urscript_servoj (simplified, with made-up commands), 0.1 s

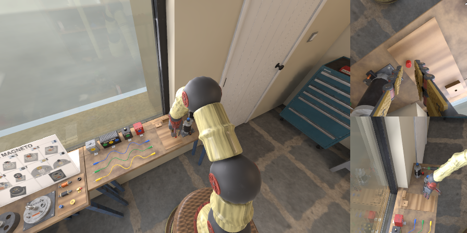R joints -4 22 35 93 -10 20 31, 613 27 69, 16 -5 -99, 30 95 0, 28. Torso joints 284. Camera 54 174 952, 63 -16 -76, -24 -97 0
servoj([-0.0729, 0.3919, 0.6149, 1.6283, -0.1765, 0.3468, 0.5421])
rq_move(201)
set_torso([0.284])

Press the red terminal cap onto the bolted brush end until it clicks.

servoj([-0.0717, 0.3931, 0.6143, 1.6274, -0.1757, 0.3472, 0.5398])
